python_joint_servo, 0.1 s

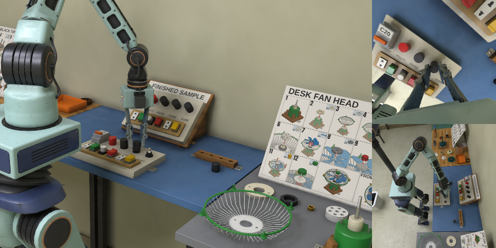R joints -30 43 -43 125 56 34 75, 414 -41 62, 0 0 -100, 77 -64 0, 24. Torso joints 400. Base. Camera -805 -987 704, 79 50 -35, 54 -84 5
arm.servo_j([-0.530, 0.744, -0.743, 2.188, 0.979, 0.587, 1.310])
arm.gripper.move(0.024)
torso.move(0.400)
base.move(0.000, 0.000, 0.000)

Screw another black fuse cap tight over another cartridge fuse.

arm.servo_j([-0.600, 0.798, -0.829, 2.188, 1.074, 0.645, 1.747])
arm.gripper.move(0.000)
